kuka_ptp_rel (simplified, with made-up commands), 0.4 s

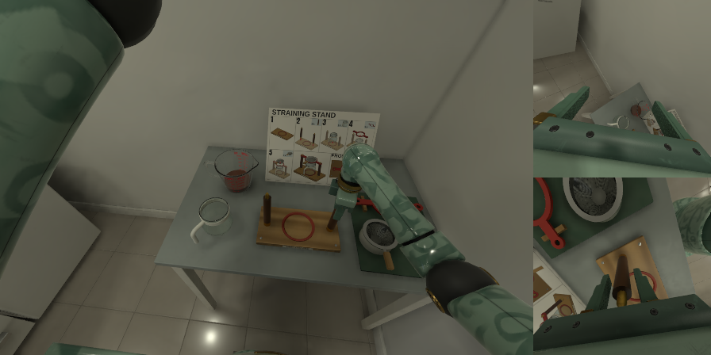R joints 43 14 -34 77 77 -130 0, 516 -175 138, 1 -1 -100, -97 25 -1, 40. L joints 122 -23 64 138 50 125 -108, 310 456 572, 68 28 -67, 64 -67 37, 110. Torso joints 408. Base. Head 6 47. Camera 123 8 684, 68 7 -73, 10 -100 0

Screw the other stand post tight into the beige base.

R: PTP_REL {A1 2.38, A2 2.40, A3 -4.66, A4 -0.66, A5 3.46, A6 2.60, A7 -43.82}
